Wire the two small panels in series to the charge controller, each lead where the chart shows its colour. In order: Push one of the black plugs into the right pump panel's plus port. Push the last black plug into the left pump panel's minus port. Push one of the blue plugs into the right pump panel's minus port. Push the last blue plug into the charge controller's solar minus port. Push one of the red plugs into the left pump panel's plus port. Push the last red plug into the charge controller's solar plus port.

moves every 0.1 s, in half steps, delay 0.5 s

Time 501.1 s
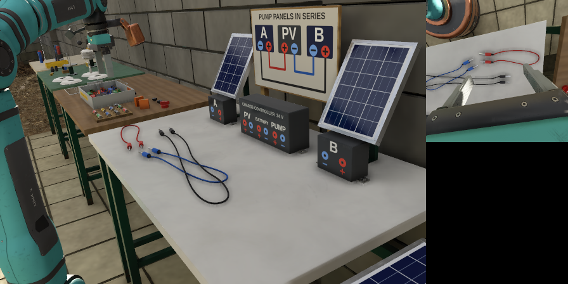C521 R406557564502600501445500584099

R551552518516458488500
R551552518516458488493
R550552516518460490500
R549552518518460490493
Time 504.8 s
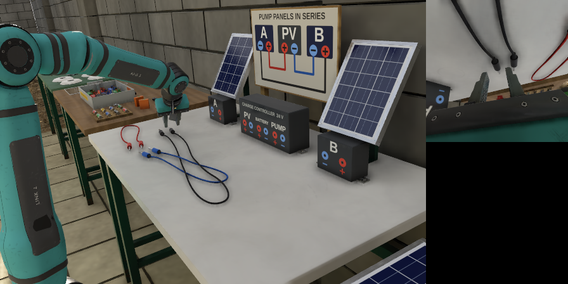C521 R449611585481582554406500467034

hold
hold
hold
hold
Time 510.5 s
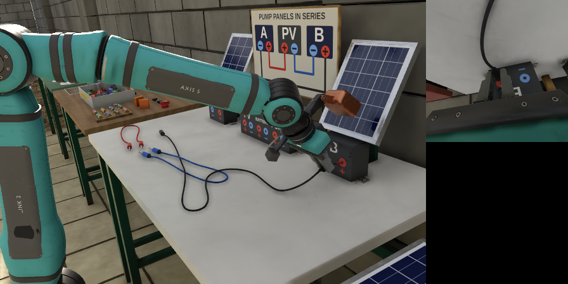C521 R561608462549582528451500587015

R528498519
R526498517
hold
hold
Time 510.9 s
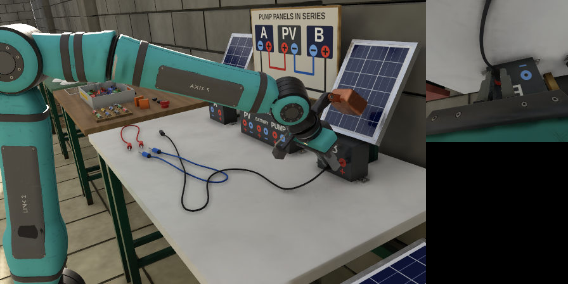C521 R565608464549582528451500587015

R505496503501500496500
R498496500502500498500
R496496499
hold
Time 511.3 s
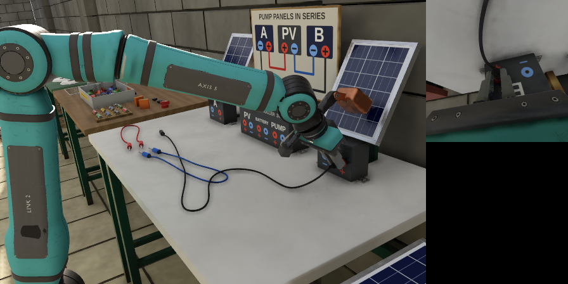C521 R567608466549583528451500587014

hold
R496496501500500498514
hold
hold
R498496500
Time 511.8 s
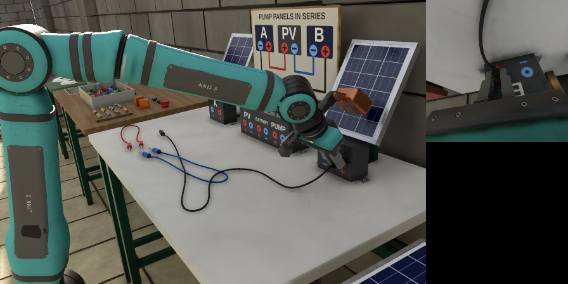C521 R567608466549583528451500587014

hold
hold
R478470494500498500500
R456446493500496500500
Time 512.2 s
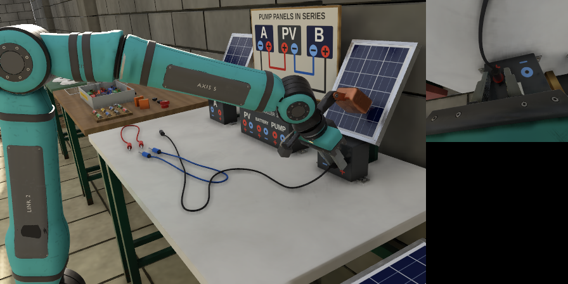C521 R567608466549582528451500587028

R425434514500488500500
R407450544500480500500
R398476577500472500500
R397492595500468500500
R395502602500466500500
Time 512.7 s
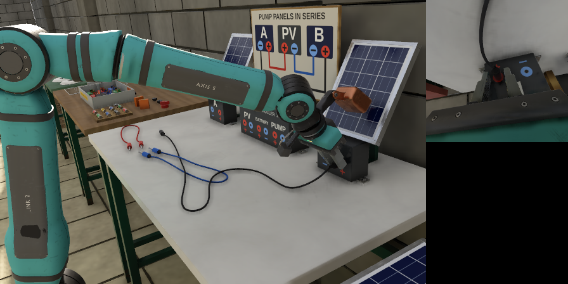C521 R566606465549582528450500587028

R395504604500464500500
R395506604502464500500
R396506606502464502500
R396506606502464502500
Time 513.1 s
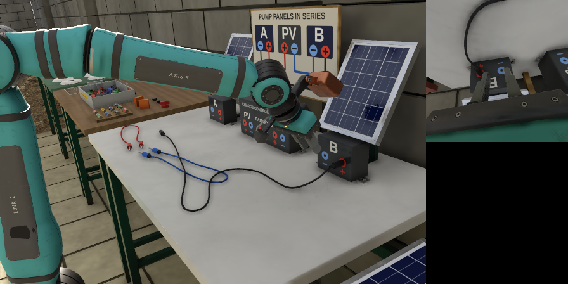C521 R548598475545582535438500579028

R393506604500464502503
R393506604500462502500
R393504604502464502500
R395506604502464502500
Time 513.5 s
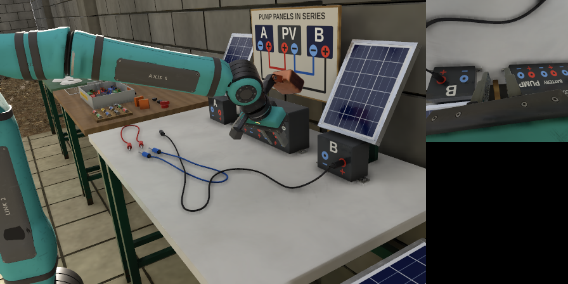C521 R531599493537582543423501564028

R395506602502464500500
R395506602502464500500
R393504602502464502500
R395504604500464502500
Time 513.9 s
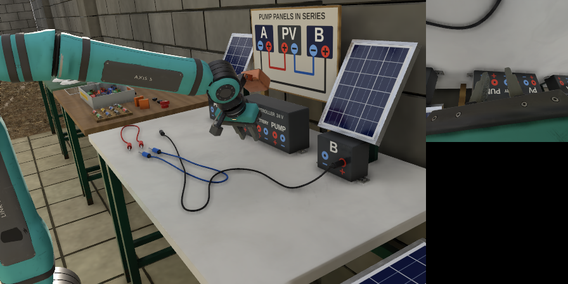C521 R515600509528583549413501549031

R395504602500464502500
R395506602500462502500
R393506602502462502500
R393506602502464502500
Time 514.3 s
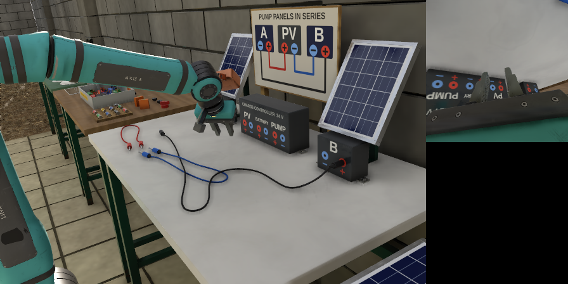C521 R497602526518582554404501530031

R395504602502464502503
R394504600502464502500
R394506600502464502500
R396506598502466502500
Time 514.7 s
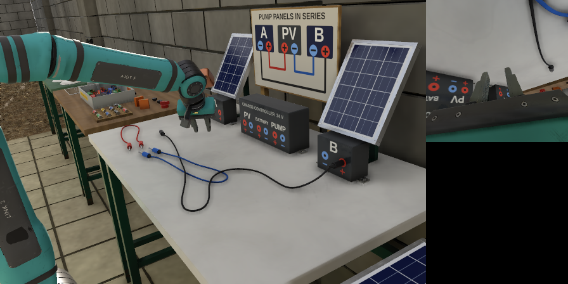C521 R479603544505583556400500508031

R403504592500468502500
R418504577500472500500
R437502558500478502500
R462500535502486502500
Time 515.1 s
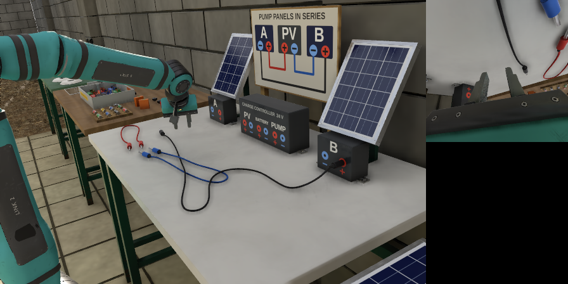C521 R460604561493582556401500487034

R483498516
hold
hold
hold
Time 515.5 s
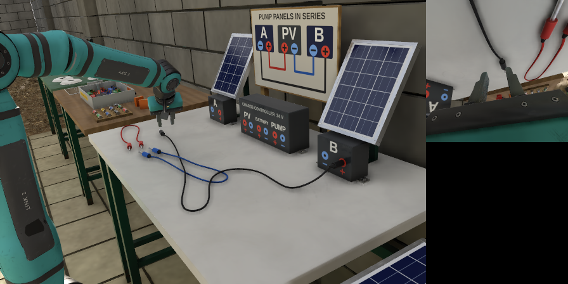C521 R444606576483582554405500469034

hold
hold
R501498496
hold
hold
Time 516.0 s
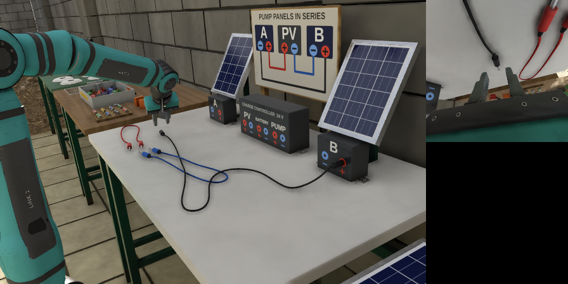C521 R441606580480582554406500465034

R499496496
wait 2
R492524512500502500500
R489550525
R487564527500504500500
R492556518
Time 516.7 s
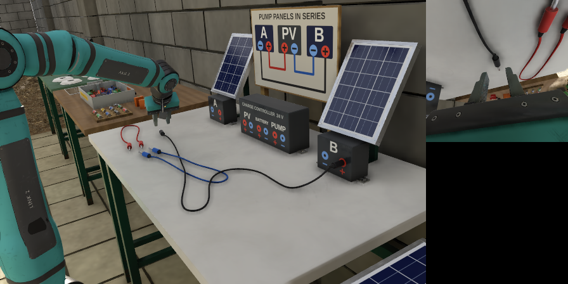C521 R441606579480582554406500465034

R493530506
R496514501
hold
R500498498500500500466
R500496498
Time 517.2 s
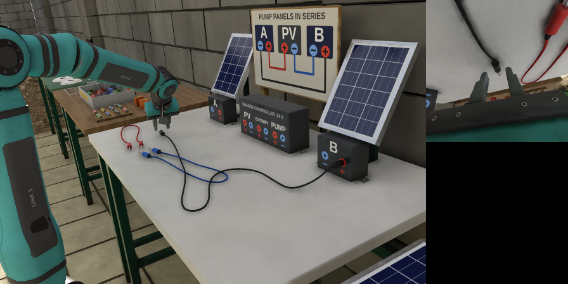C521 R440614583480582554406500466034

hold
hold
hold
hold
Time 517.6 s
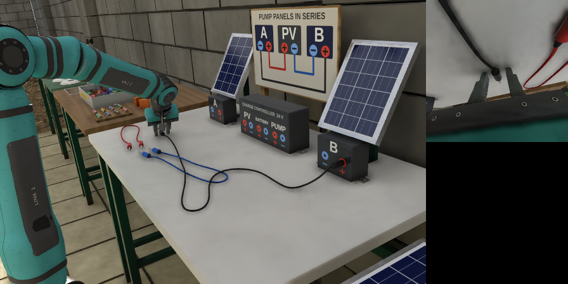C521 R439617584481582554406500467034

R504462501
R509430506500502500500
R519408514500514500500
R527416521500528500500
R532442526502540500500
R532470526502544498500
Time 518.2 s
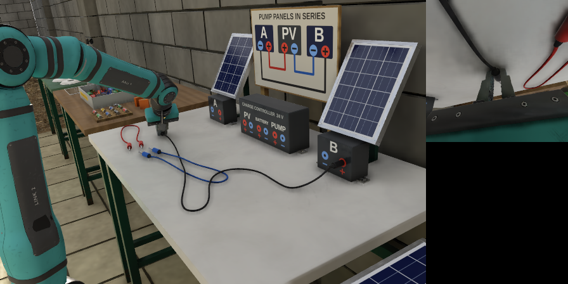C521 R439617584481582554406500467014

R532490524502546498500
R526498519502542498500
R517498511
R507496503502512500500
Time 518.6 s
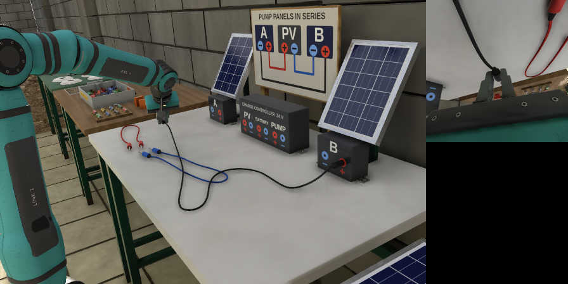C521 R443603587486582555403499476016

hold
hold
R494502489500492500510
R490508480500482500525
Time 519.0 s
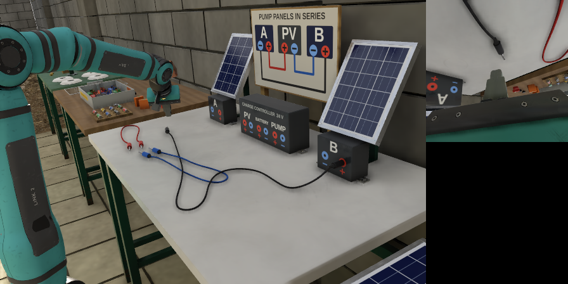C521 R448602591501582557400500502000

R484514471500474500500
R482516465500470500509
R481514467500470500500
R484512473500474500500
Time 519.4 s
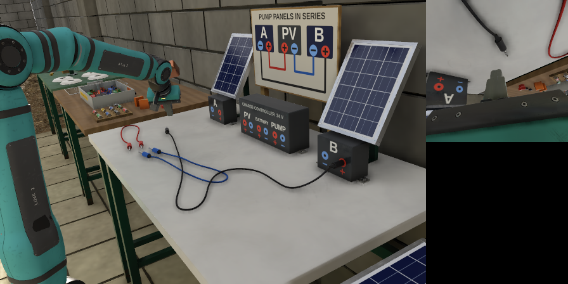C521 R449601592503582558400500505000

R490506482500484500500
R496502491500492500500
hold
hold
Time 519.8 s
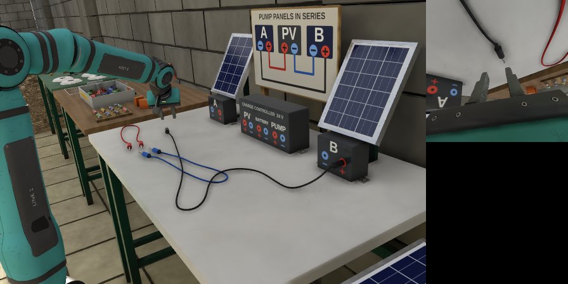C521 R447604588496582557400500493034

hold
R496524511
R492550522
R493566526
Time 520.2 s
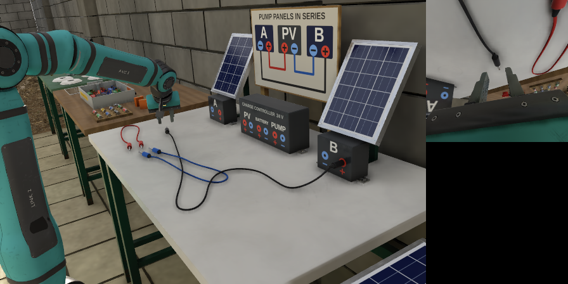C521 R445606584489582557402500481034

R495556517
R497532507
hold
R499500496
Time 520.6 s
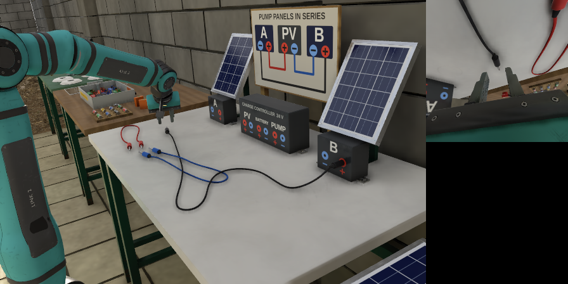C521 R444608585489582557402500481034

R499498496500500500466
hold
hold
hold
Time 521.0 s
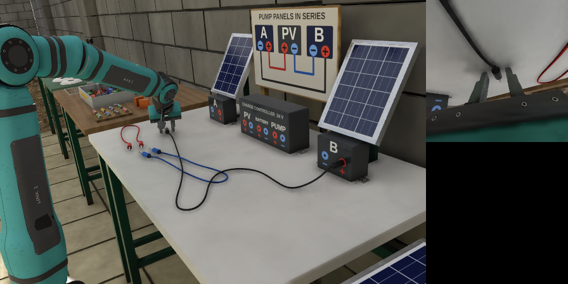C521 R444617589489582556402500481034

hold
hold
R504462501
R509428506500504500500
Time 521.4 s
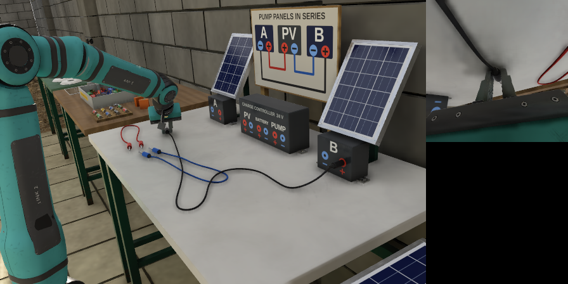C521 R444617588489582556402500481015

R519406514500514500500
R526414519500528500500
R531444522502538500500
R531472522502546500500
R529492521502548500500
R528498519500548498500
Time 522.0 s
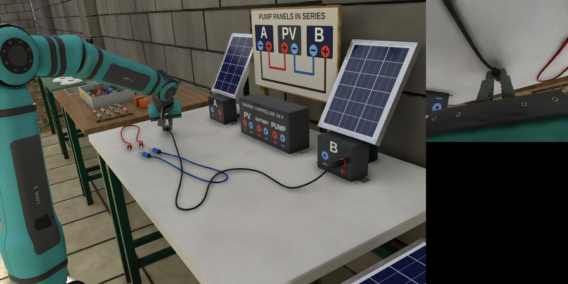C521 R445610589489582556402500482014

R528498519500546498500
R528498517502546498500
R528498517502548500500
R528498517502548500500
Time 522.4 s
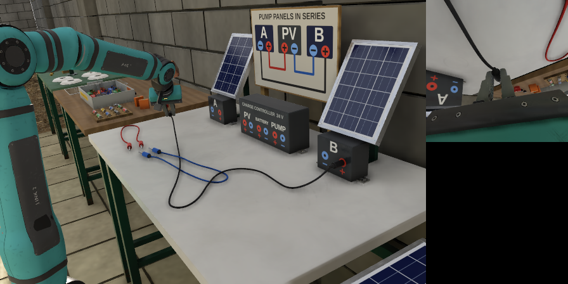C521 R449602593500582557400499501014

R528498517500548500500
R528498517500548498500
R528496515500548498500
R528498515500548500500
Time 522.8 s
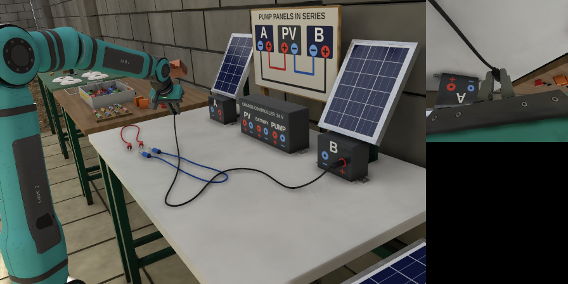C521 R455602597518582554405500532014

R528498515500548500500
R530500514500548500500
R537506519500544498500
R544516523500538498500
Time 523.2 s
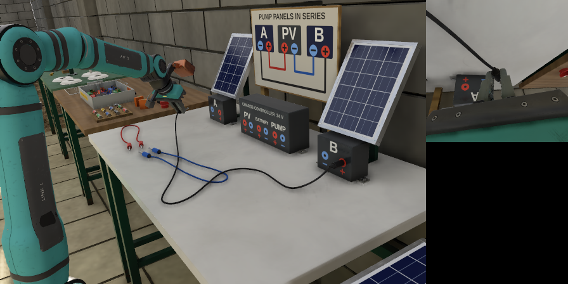C521 R460602600533582547418500558014

R551526528500526500500
R550528526502516500500
R536520517
hold
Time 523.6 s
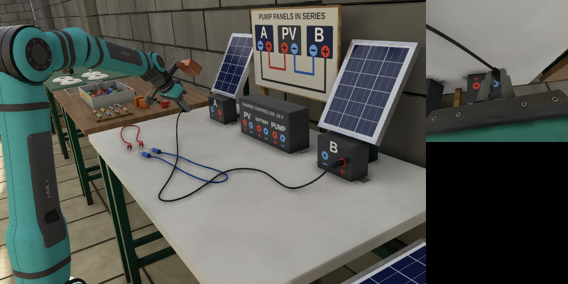C521 R464602603543582537435500576014

hold
hold
hold
R504498501498500500500
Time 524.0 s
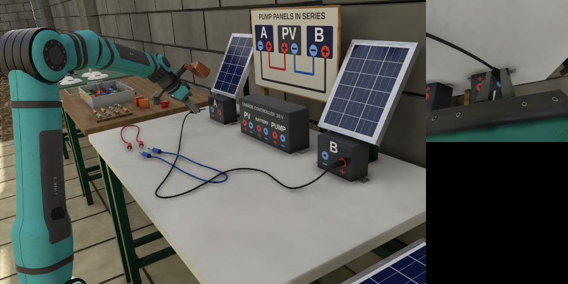C521 R473606608550582529450500587014

R511498504
R518496508
R520496510
R525496511
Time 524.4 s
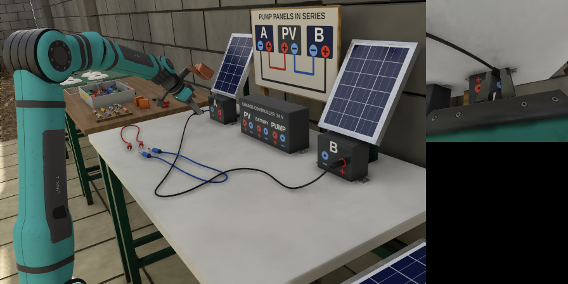C521 R475608609550581529451500587014

R527498513
R530498514502500500500
R528498515
R530498514
